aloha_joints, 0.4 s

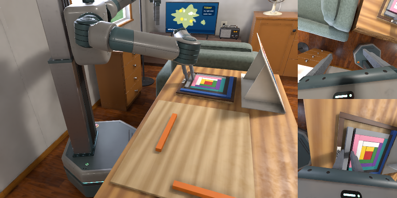R joints 81 21 -92 108 -114 94 24, 585 -54 38, 24 -12 -96, 87 -43 26, 26. L joints 108 68 -79 125 112 -108 62, 433 361 293, 0 0 -100, 0 -100 0, 128. Torso joints 579. Base. Camera 276 -1203 595, 5 86 -51, 100 -7 -3
[1.882, 1.180, -1.382, 2.183, 1.954, -1.883, 1.076, 1.00, 1.418, 0.362, -1.612, 1.893, -1.983, 1.634, 0.423, 0.20, 0.579, 0.000, 0.000, 0.000]

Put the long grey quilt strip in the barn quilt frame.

[1.882, 1.180, -1.382, 2.183, 1.954, -1.883, 1.076, 1.00, 1.420, 0.369, -1.612, 1.871, -1.983, 1.626, 0.397, 0.20, 0.579, 0.000, 0.000, 0.000]
